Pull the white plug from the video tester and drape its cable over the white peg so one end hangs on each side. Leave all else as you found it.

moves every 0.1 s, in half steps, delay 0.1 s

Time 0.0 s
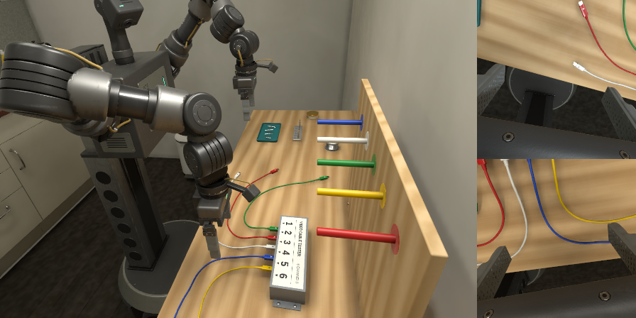C532 R476625370500600500483500401110e422528357 L499598481500600500483500401110e477506540

hold
B496500506
B486500521
R500498502 L498498502 B475499539
L493496507 B468498551
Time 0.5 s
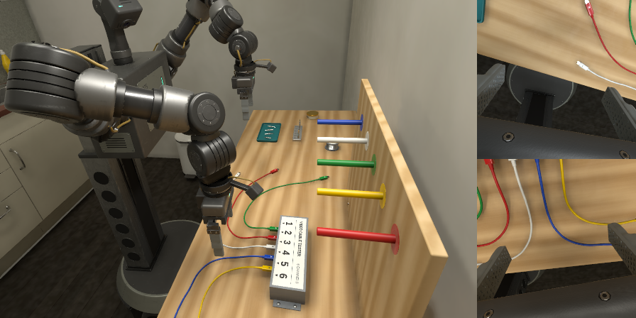C532 R478626371500600500486500401110e423528358 L498599483500600500486500401110e473506542

R497494508 B467498552
B473499541
B484500523
R503506492
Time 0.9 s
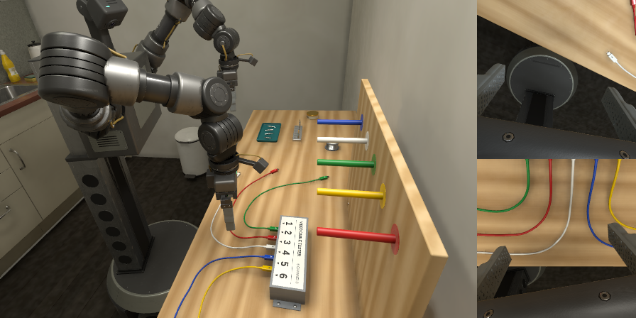C532 R482625389500600500501500400110e431528367 L484598503500600500501500400110e454506556

R503504492 L507504493
hold
hold
hold
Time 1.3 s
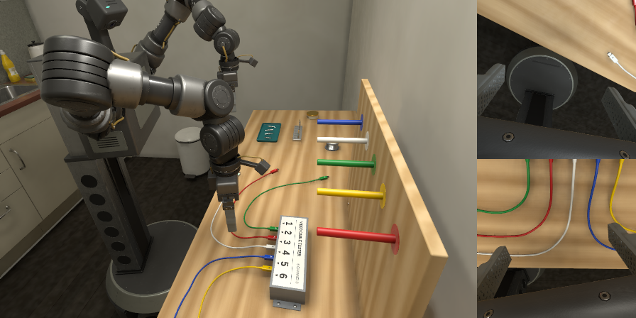C532 R482626388500600500501500400110e430528367 L485598502500600500501500400110e452506556

R498500502
hold
hold
hold
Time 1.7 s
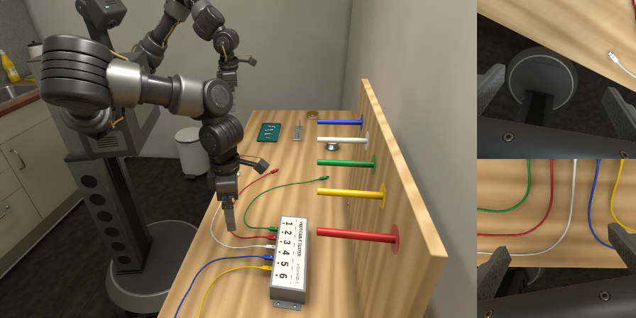C532 R482626389500600500501500400110e431528367 L484598502500600500501500400110e452506556

L498498502
R502500498500502498485
R513506494499506492500 L500500500
R524512487498510486465
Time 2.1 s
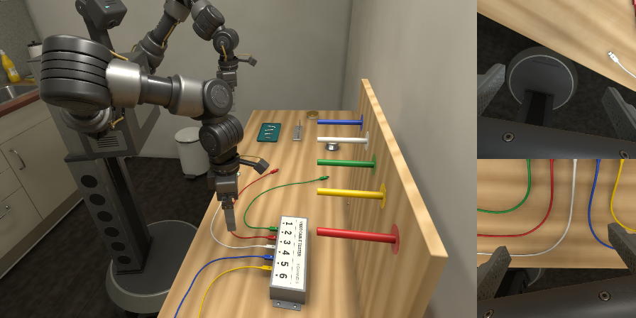C532 R482626389501600500500500400109e430528367 L484598502500600500501500400110e452506556

R531516482497512479500
R533516478497514477469
R535516479497514475500
R535516481497516475476
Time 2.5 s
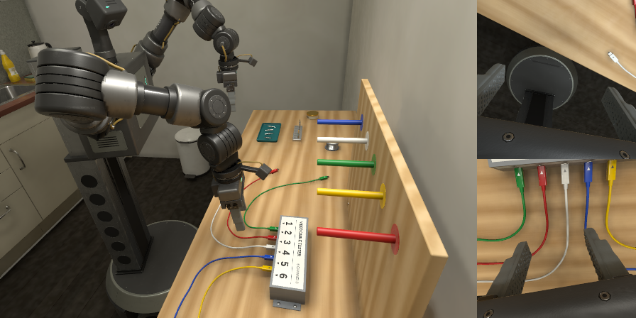C532 R489629385515599497491499400056e429531364 L484598502500600500501500400110e452506556

R535516481497516475500
R533516480497514477481
R531514482499512480500
R525512483499510482500
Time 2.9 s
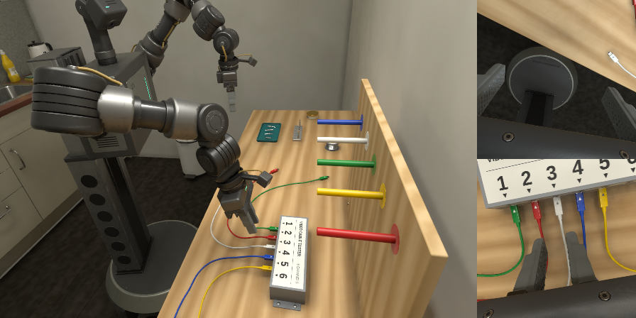C532 R496633380530595493480499402023e427536360 L484598502500600500501500400110e452506556

R516506490
R504502499499502496500
R500498502
hold
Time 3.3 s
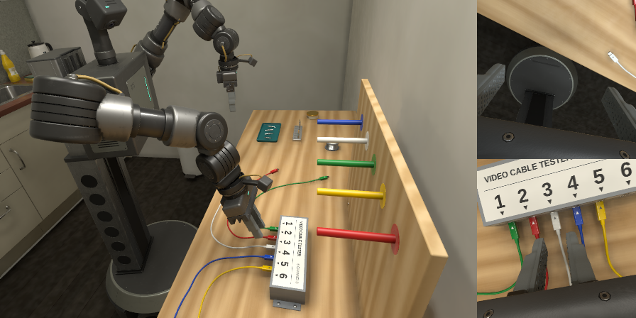C532 R499634378536593491476500403023e426539359 L484598502500600500501500400110e452506556

hold
R502502500
R508518499
R514534498
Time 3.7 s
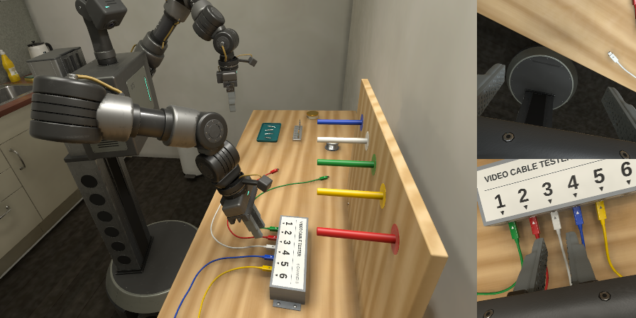C532 R499634379537593491476500403023e426539359 L484598502500600500501500400110e452506556

R519550495
R523554493502498500500
R519548495
R512532498
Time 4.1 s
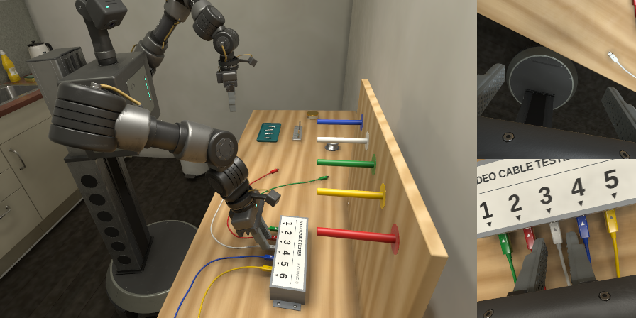C532 R503644378536593492477500403023e432543360 L484598502500600500501500400110e452506556

R506516501
hold
R500498500
R500498500500500498477
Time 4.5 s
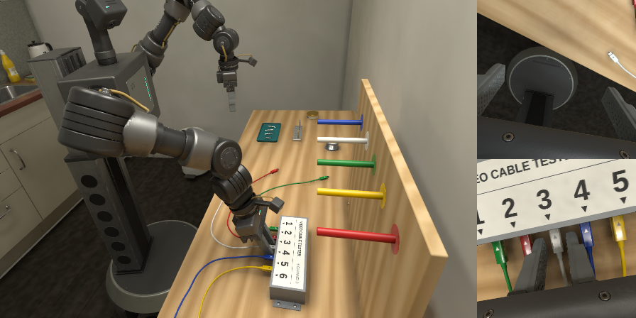C532 R504648377536593492477500403023e435546361 L484598502500600500501500400110e452506556

hold
hold
hold
hold
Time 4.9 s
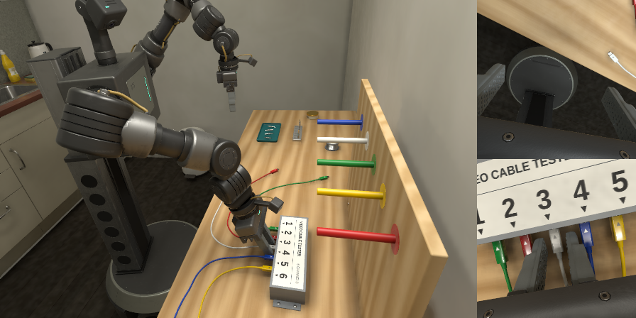C532 R504648377537593492477501403023e434546360 L484598502500600500501500400110e452506556

hold
hold
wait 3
R490500503
R481500505498500502500
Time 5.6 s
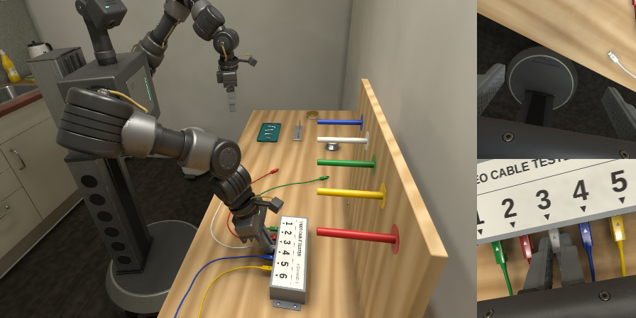C532 R504648377537593492477501403010e434546360 L484598502500600500501500400110e452506556

R473502508
R468506510
R475514507
R490520501502500502513
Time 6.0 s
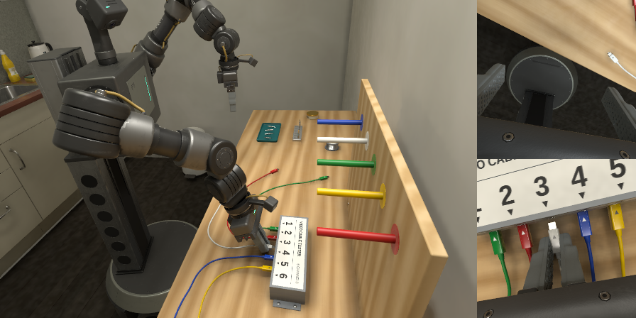C532 R501648378537593491477499403010e433546359 L484598502500600500501500400110e452506556

R498518498
R500508500500500500500
hold
hold
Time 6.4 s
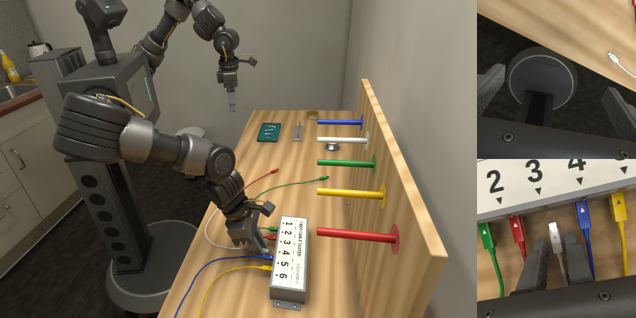C532 R499651378536593491477500403023e433547359 L484598502500600500501500400110e452506556

hold
hold
R498480502500494502500
R491462505498486502500
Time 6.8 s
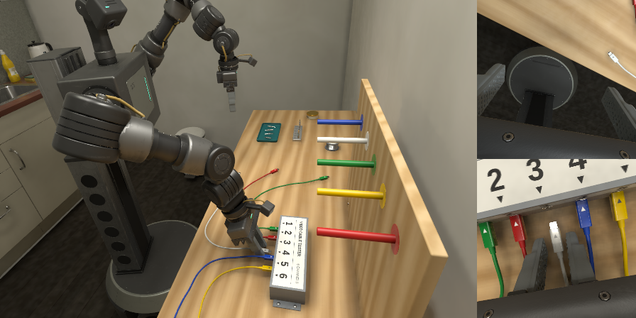C532 R499651378536593491477500403023e433547359 L484598502500600500501500400110e452506556

R482456514497476504500
R473464520495468505500
R468474524495462507500 L500500500
R466482526495462509503
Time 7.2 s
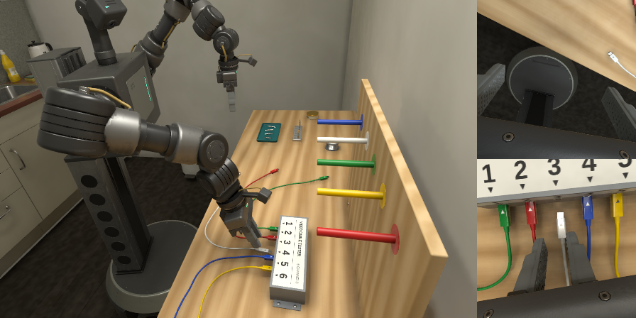C532 R496643381535594495493497400023e428543358 L484598502500600500501500400110e452506556

R466486526493462509500
R468486528493462509500
R468488528495462507500
R466490528495462509500
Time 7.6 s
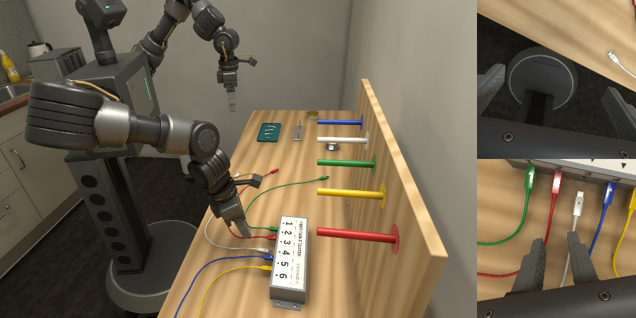C532 R489640386530595500521493402026e425540357 L484598502500600500501500400110e452506556

R466494526495462509500
R468494526495462507500
R466494526495462507500
R466496524493462507500
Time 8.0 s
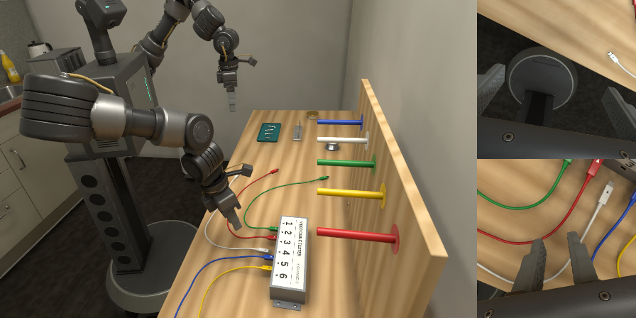C532 R482638392524597504548492412026e423538358 L484598502500600500501500400110e452506556

R466498524493462509500
R466500526495464509500
R468502526495464507500
R466504524495462507500
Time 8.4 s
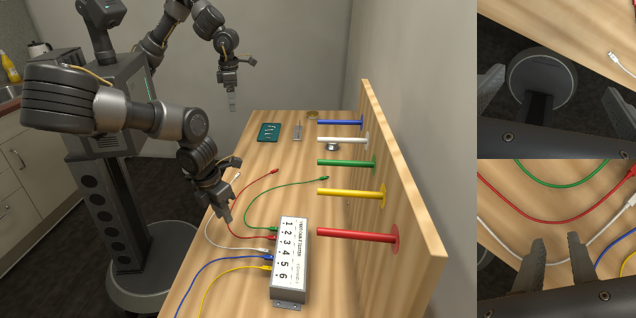C532 R475638397517598505570491429026e424535360 L484598502500600500501500400110e452506556

R466504524495462509500e513496508
R466504524495462509500e517494510
R466506524495462507500
R467506522493462507500
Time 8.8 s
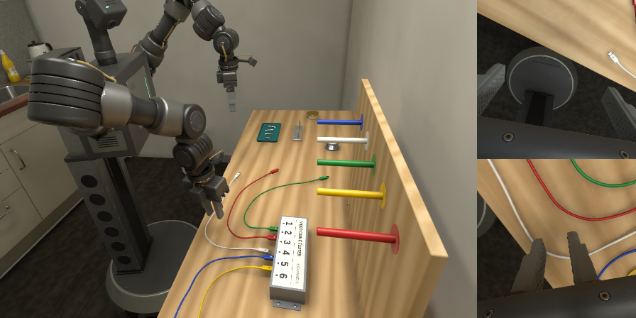C532 R469638401511599505585493448026e427534362 L484598502500600500501500400110e452506556

R471504520495466507500
R477502517495474505500
R486502510497484504500
hold
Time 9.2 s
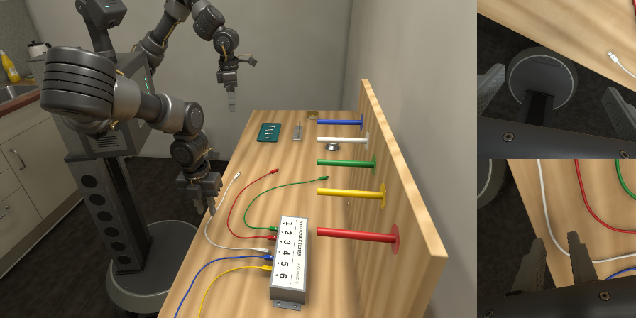C532 R462639406505600502596496473026e431531365 L484598502500600500501500400110e452506556

hold
hold
R498516500500502502500
R496532499499500504500
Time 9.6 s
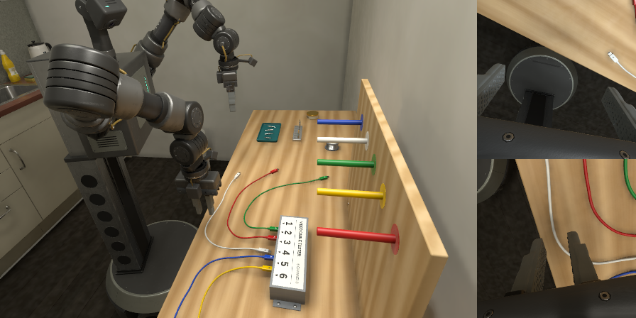C532 R462640406504600502597497476026e432531366 L484598502500600500501500400110e452506556

R494546499497500506500
R496550499497500504500
R498542500
R498528500
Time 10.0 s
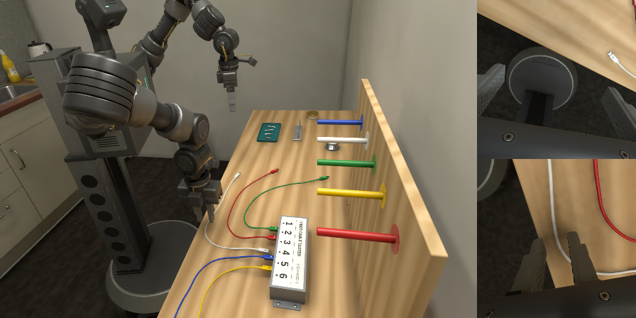C532 R461648406500600501597500476026e438536367 L484598502500600500501500400110e452506556

R500514500500500500500
hold
hold
R500502502500500500474
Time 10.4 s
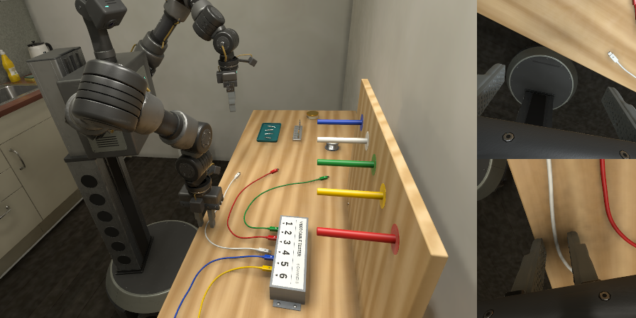C532 R461652406500600500597500476026e440538367 L484598502500600500501500400110e452506556

hold
hold
hold
R500502500500500500508
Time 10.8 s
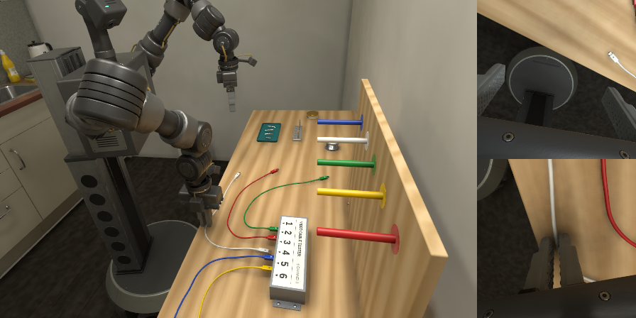C532 R461652406500600500597500476004e441538368 L484598502500600500501500400110e452506556

hold
hold
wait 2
R502500500500500500489
hold
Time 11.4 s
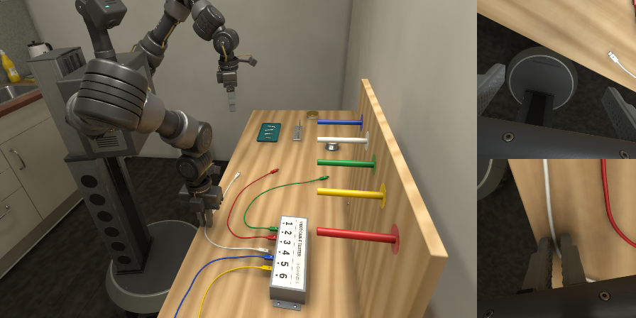C532 R461652406500600500597500476011e441538368 L484598502500600500501500400110e452506556

hold
hold
hold
hold
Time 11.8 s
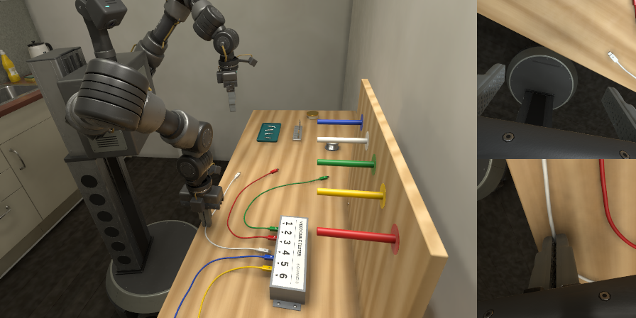C532 R461652406500600500597500476003e441538368 L484598502500600500501500400110e452506556

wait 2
R500474500499500496500
R500446500499500492500
R504418501498500488500
R508404499496500483500
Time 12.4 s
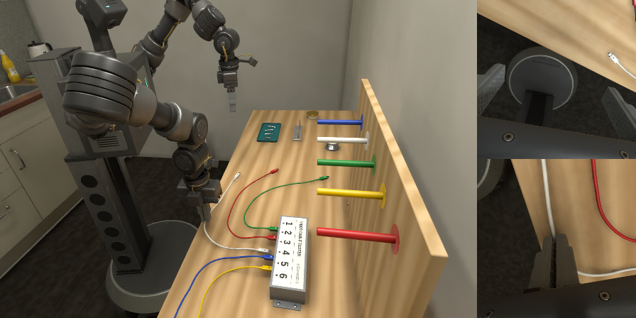C532 R461645406504600500597496476003e437534367 L484598502500600500501500400110e452506556

R512394498495498481500
R517392496495500481500
R521388495495500481500
R523390495495500481500
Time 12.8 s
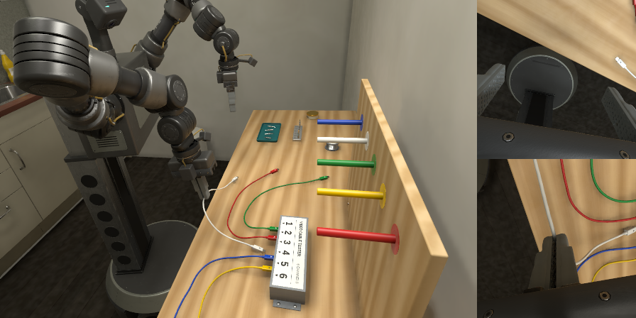C532 R463625406516599497596484477003e423521367 L484598502500600500501500400110e452506556

R527390496495500481500
R531392494496500483500e438466509
R529406494496498485500e451474507
R525428493498500488500
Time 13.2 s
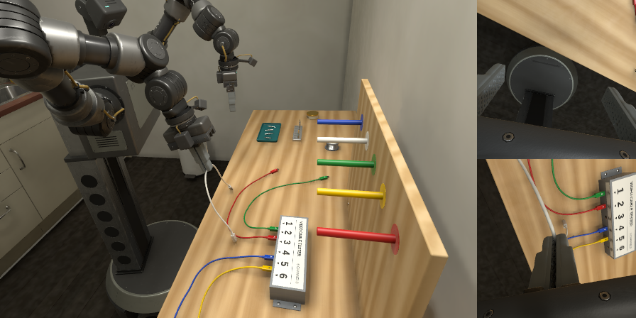C532 R470600404530595493592469478003e408512369 L484598502500600500501500400110e452506556

R523446495497500490500
R519458497497500492500
R519456497497500492500
R519446497497500492500
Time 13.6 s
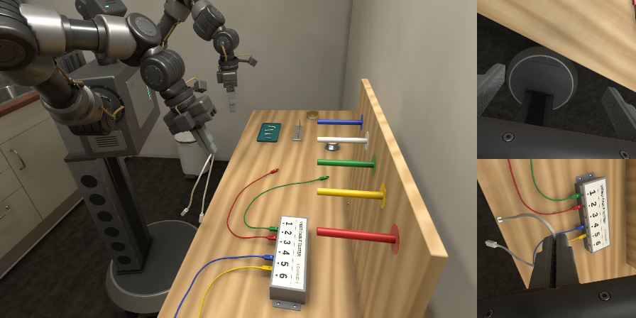C532 R473590403536593492590463479003e403508371 L484598502500600500501500400110e452506556

R525430495497500490500
R533416493498500486500
R544424490496500483500
R556442488495500481500
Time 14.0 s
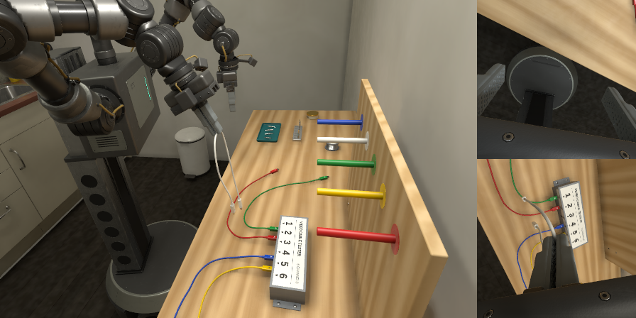C532 R479576402543590490587456479003e398504374 L484598502500600500501500400110e452506556

R571464486495500481500
R581478483496500483500
R579488483498500488500
R571494484497500490500e547514496
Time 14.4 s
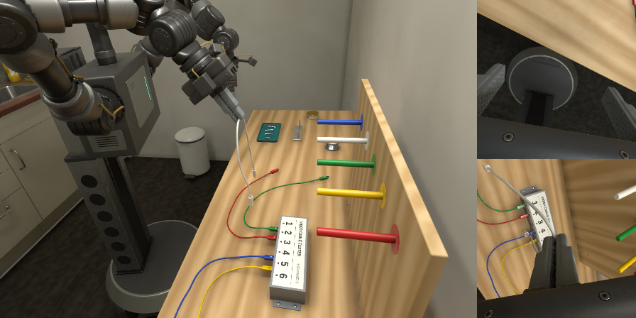C532 R495566399554583487581444481003e402502377 L484598502500600500501500400110e452506556

R563496485e550522491
R556500488e545518498
R544500490
R531500494
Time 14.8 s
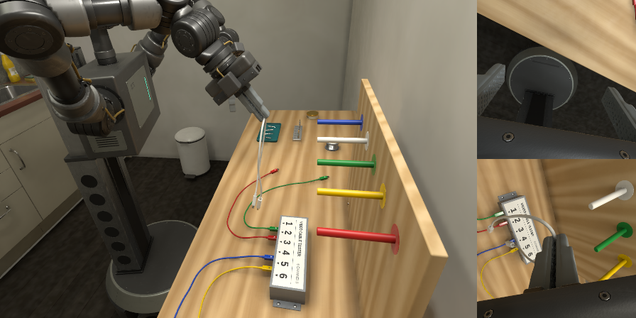C532 R506566396557581487579441482003e412505376 L484598502500600500501500400110e452506556

R514498498
R504498499
hold
hold
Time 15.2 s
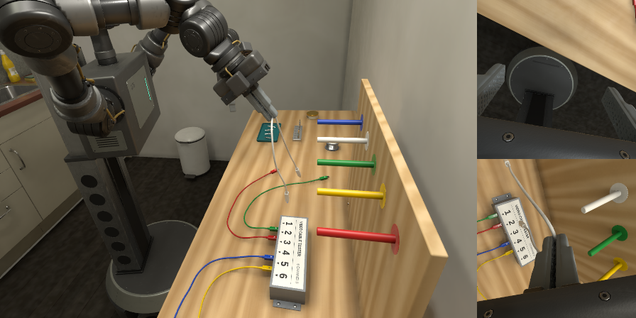C532 R510566395557581486579441482003e415506378 L484598502500600500501500400110e452506556

hold
R500500502
hold
hold
